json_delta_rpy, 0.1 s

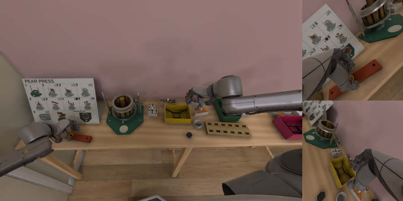R 507 -350 1057, -1 0 -100, 96 28 0, 39, tips 14 23 134, 25 78 136, 7 78 135, -11 79 131. L 600 317 897, 0 0 -100, -91 41 0, 48, tips 13 -18 134, 24 -83 136, 6 -83 135, -11 -84 131. Base. Head -15 48. Camera 131 -21 1598, 64 -17 -75, -26 -97 0

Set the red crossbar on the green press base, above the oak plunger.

{"left": {"position": {"x": 0.1, "y": 0.1, "z": -3.0}, "rotation": {"roll": 0.1, "pitch": 0.0, "yaw": 0.2}, "grip": 0.45, "thumb": {"thumb_x": 0.5, "thumb_y": -2.9, "thumb_z": 0.5}, "index": {"index_x": 0.0, "index_y": 2.0, "index_z": -0.5}, "middle": {"middle_x": 0.0, "middle_y": 1.6, "middle_z": 0.0}, "ring": {"ring_x": 0.0, "ring_y": 2.7, "ring_z": 0.0}}}
